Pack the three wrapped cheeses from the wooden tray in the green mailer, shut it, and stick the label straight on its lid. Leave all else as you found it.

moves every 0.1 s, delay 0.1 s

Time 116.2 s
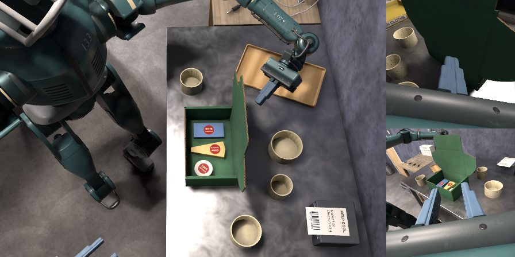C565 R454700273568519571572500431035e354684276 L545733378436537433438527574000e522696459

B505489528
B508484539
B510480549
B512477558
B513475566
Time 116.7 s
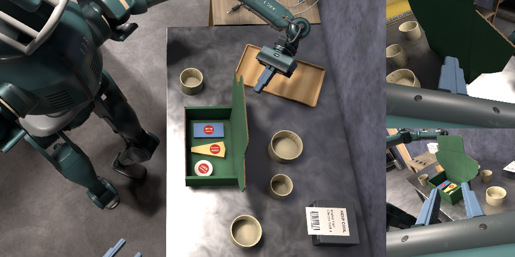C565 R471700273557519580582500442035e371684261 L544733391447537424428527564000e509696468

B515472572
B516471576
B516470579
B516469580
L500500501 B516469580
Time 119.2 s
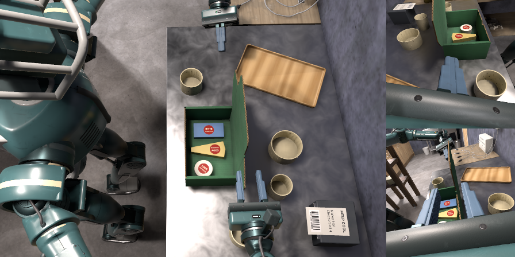C565 R530705319497519598600500503035e463685235 L520733418503538408404527509000e446696481

R498504519 L502504477e506498497
R499502510 L501503488
hold
hold
hold
R503501509
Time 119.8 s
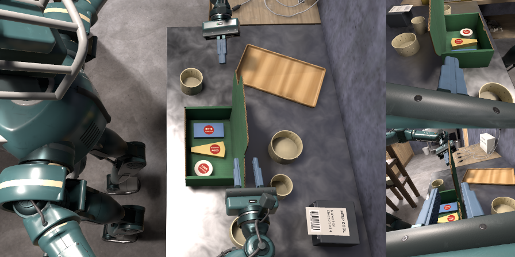C565 R529706324498519598600500503035e464685236 L520734412502538408404527509000e448695480

R505503519500501500500
R504504525
R501504523500501500465
R500502516
R500501508e504497504
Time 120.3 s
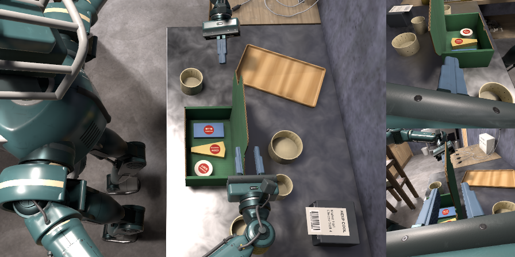C565 R531708334499519598600500501028e469686240 L520734412502538408404527509000e448695480

hold
R500500501
hold
hold
hold
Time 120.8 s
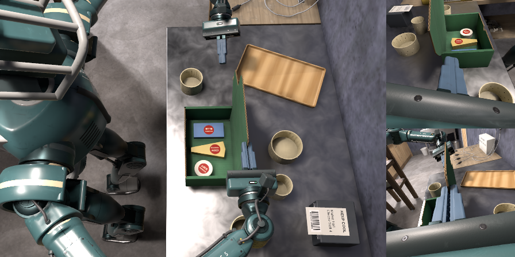C565 R531708335499519598600500501002e469685240 L520734412502538408404527509000e448695480

hold
R487502500501500490500
R473505500501500480500
R463509499501500471500
R459513499501500465500
R459518499501500461500
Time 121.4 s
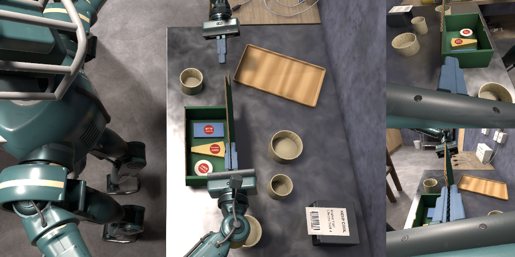C565 R517710335506518598593462501002e458689231 L520734412502538408404527509000e448695480

R462522499501500459500
R467525499501500458500
R474525500501500458500
R480524500501501457500
R484521500501501457500
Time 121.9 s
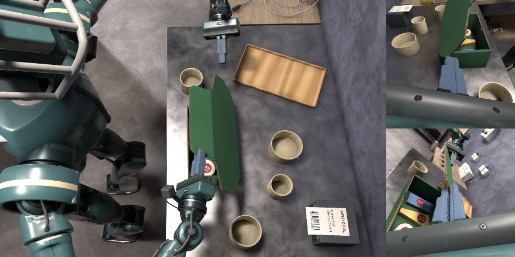C565 R501721335516507598542409500002e444701224 L520734412502538408404527509000e448695480

R491519499501500457500
R496517500501500456500
R502515500501500456500
R506513500501500456500e504522508
R510511500501500456500
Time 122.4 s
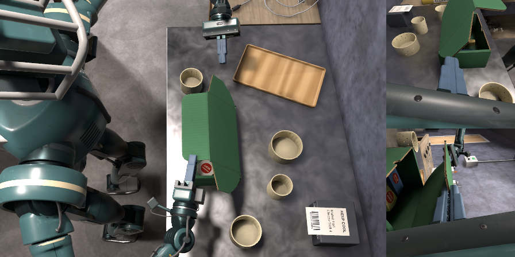C565 R499730335516493598467406499002e441714226 L520734412502538408404527509000e448695480

R513509500501501457500
R516507500501501459500
R517504500501500462500
R514503500501500470500
R510501500501501478538
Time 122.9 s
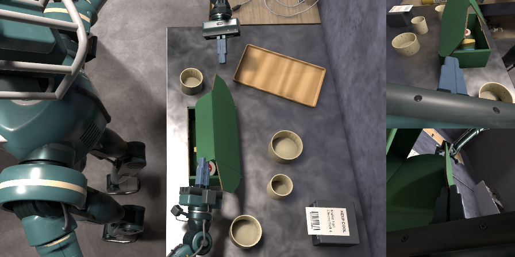C565 R507733335508484598414448498002e446725233 L520734412502538408404527509000e448695480

R502493499501501488500
R496487497
R494485492
R494488486500500500500
R496493481
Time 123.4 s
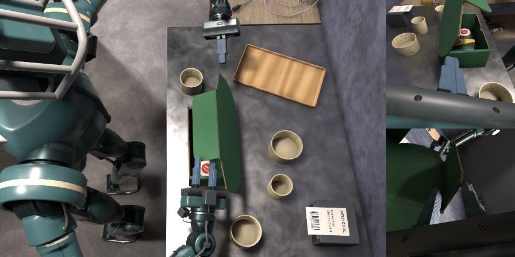C565 R505728332507482598409458499040e444722231 L520734412502538408404527509000e448695480

R498497480
R498498479499499499500
R498499478497498496460
R499498475493497490500
R501498471489495484500
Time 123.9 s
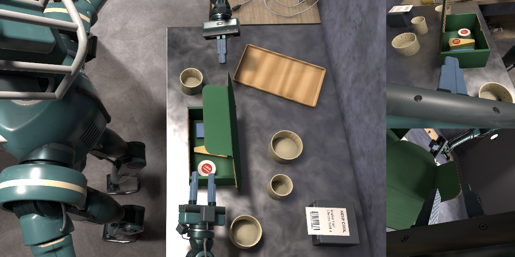C565 R504726320504487599407464499027e440716227 L520734412502538408404527509000e448695480

R506498467485494480500e501480494
R512499466483495477500 L500500499
R521503471482495475500 L501500492
R528508478483495475500 L501500485
R532513488484495477500 L501501483
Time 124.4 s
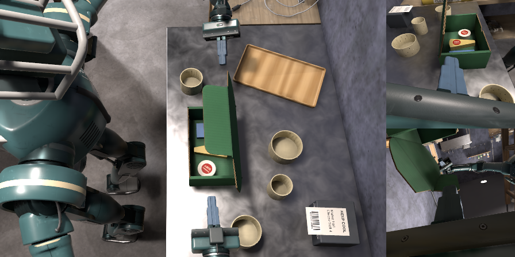C565 R513727304495518598400504494000e444710226 L521734409502538408404527509000e449695480

R531515496485496480500 L500501485
R523514503488498485500 L500500491
R514512507492499490500
R507507505495500495500
R503502502498500498500
